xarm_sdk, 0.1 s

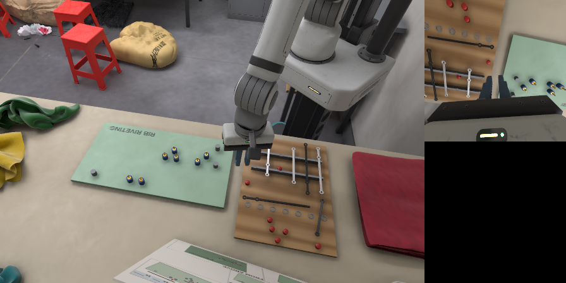R 538 160 82, 0 0 -100, 82 -58 1, 14. Base. Camera 869 408 650, -42 -47 -77, -76 65 2
arm.set_servo_cartesian([538.1, 159.8, 81.7, 179.6, 0.0, 54.6])
arm.set_gripper_position(105)
base.move(0.0, 0.0, 0.0)

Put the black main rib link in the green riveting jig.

arm.set_servo_cartesian([494.6, 191.0, 81.3, 179.8, -0.2, 51.2])
base.move(-0.1, 0.0, 0.0)
